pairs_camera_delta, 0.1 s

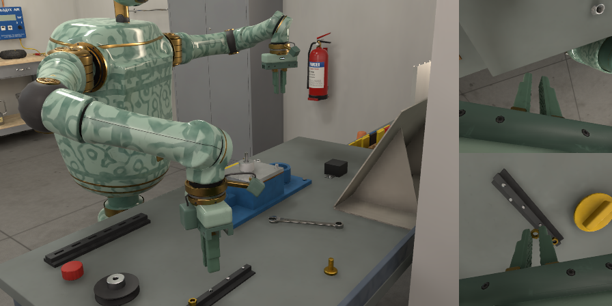R -32 189 795, 5 95 31, 37 27 -89, 12. L 168 -213 1536, 4 95 31, -96 12 -25, 13. Base. Camera 491, -4 -95 -31

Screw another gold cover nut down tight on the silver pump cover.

R: position x=+14 y=-29 z=+31 rotation rx=-0.8 ry=-11.5 rz=-3.3 grip=-12 | L: position x=+0 y=+0 z=+0 | base forward=+0 left=+0 turn_left=+0.0
